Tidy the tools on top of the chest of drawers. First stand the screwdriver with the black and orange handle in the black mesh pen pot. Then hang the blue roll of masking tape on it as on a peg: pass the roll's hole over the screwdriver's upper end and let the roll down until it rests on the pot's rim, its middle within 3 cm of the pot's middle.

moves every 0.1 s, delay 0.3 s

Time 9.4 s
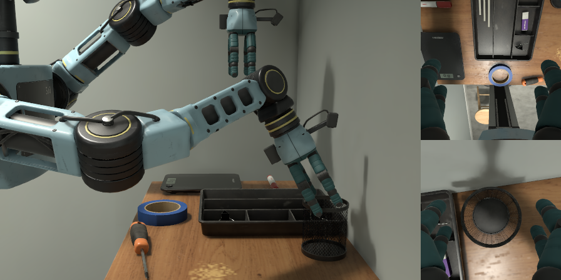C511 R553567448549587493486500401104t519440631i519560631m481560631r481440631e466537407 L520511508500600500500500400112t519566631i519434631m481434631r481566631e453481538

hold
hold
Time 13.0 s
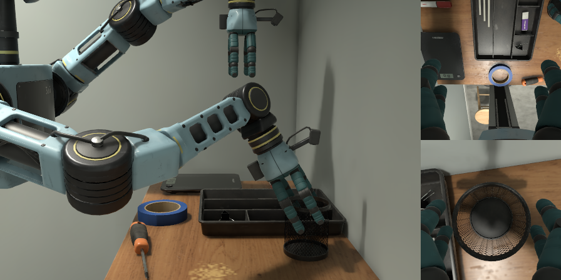C511 R545573448550587493486500401105t519440631i519561631m481560631r481440631e463543401 L520511508500600500500500400112t519566631i519434631m481434631r481566631e453481538

R498494501
R496486501
R494474501
R492463501500499500500
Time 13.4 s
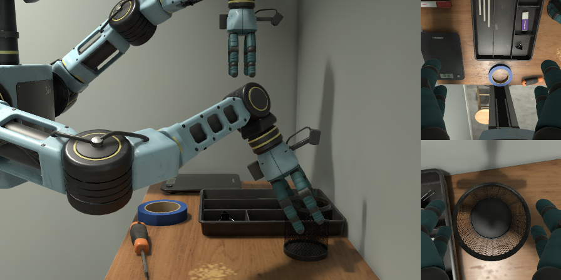C511 R546573448550587493486500401104t519440631i519560631m481561631r481440631e463543401 L520511508500600500500500400112t519566631i519434631m481434631r481566631e453481538

R487456502499498501500
R482455503498497501500t500507500i500494500m500493500r500506500
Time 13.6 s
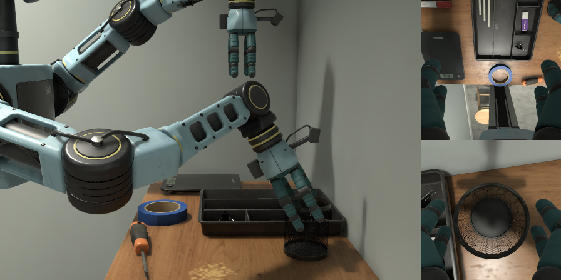C511 R545571448550587493486500401104t519440631i519560631m481561631r481440631e463542401 L520511508500600500500500400112t519566631i519434631m481434631r481566631e453481538

R476464504496493503500t500513500i500488500m500487500r500512500
R472476504494488505500t500513500i500488500r500512500
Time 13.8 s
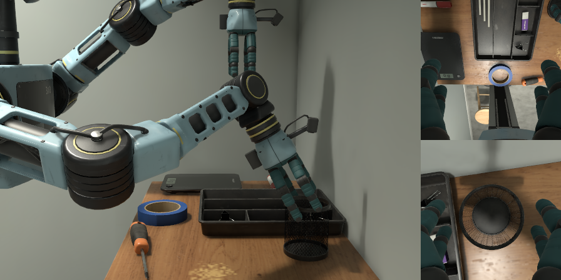C511 R544566448550586493486500401104t519440631i519560631m481561631r481440631e464540401 L520511508500600500500500400112t519566631i519434631m481434631r481566631e453481538

R469489505492484507500t500512500i500488500m500488500r500511500
R468498506491481508500t500513500i500488500m500488500r500512500
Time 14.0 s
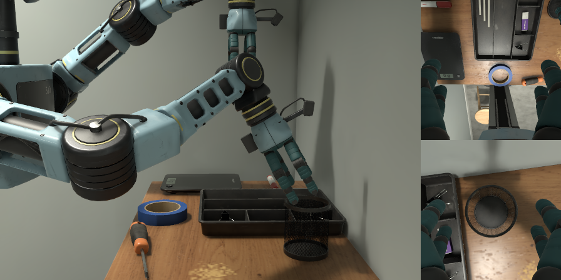C511 R542558449550587493488499401102t519441631i519559631m481560631r481441631e464537401 L520511508500600500500500400112t519566631i519434631m481434631r481566631e453481538

R468503506491479508500t500513500i500488500m500488500r500512500
R468505506491478508500t500511500i500488500m500488500r500512500
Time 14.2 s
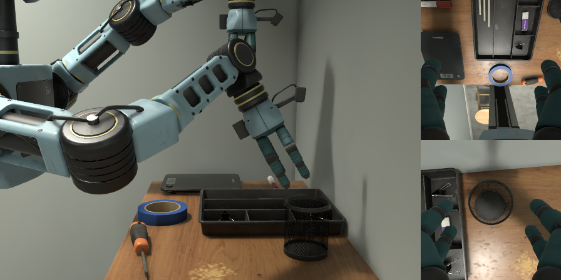C511 R537553449548587493494496400085t519450631i519551631m481551631r481449631e464534399 L519511508500600500500500400112t519566631i519434631m481434631r481566631e453481538

R468506506491478509500t500505500i500495500m500495500r500510500e496490489
R468506506491478509500t500503500i500495500m500495500r500505500e496484488
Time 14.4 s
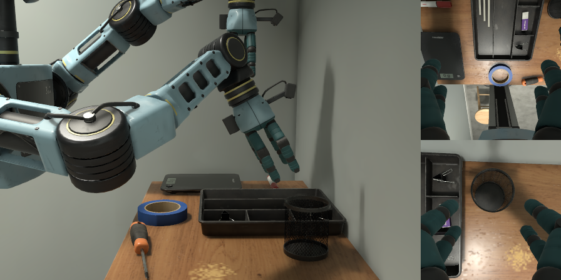C511 R532553450545589494504491401072t519457631i519545631m481545631r481454631e464534398 L519511508500600500500500400112t519566631i519434631m481434631r481566631e453481538

R467505506491477509500i500498500m500498500e496482489
R467505505492477509500t500506499i500491499m500491499r500507499e495483488
